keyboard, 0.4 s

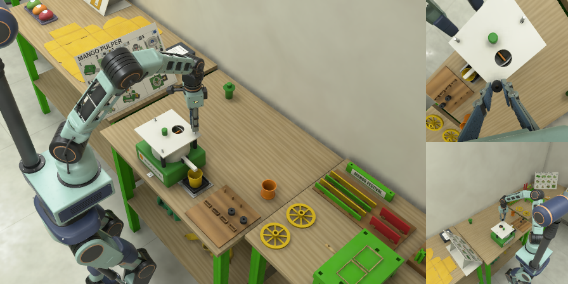R -76 1265 1307, 0 100 0, -23 0 97, 26. Base. Camera 2264, 0 72 69, 100 0 0

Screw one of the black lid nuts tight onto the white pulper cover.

> a1 f10 s1 l1 x24
